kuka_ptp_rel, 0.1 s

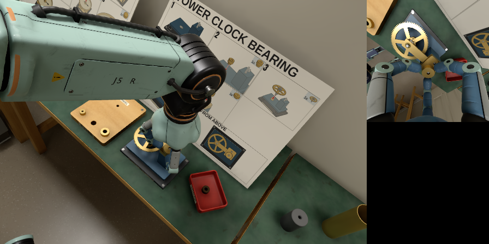R joints -4 25 78 -1 66 55, 544 36 90, 1 0 -100, 63 -78 1, 28, tips 0 -23 131, 19 11 131, -19 10 131. Torso joints 167. Base. Camera 361 -189 612, 39 44 -81, 88 -43 19

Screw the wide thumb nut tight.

PTP_REL {A1 0.23, A2 0.21, A3 -0.38, A4 0.36, A5 0.53, A6 -13.02}
GRIP(29.7)
SET_thumb({thumb_x 0.0, thumb_y -1.1, thumb_z 0.2})
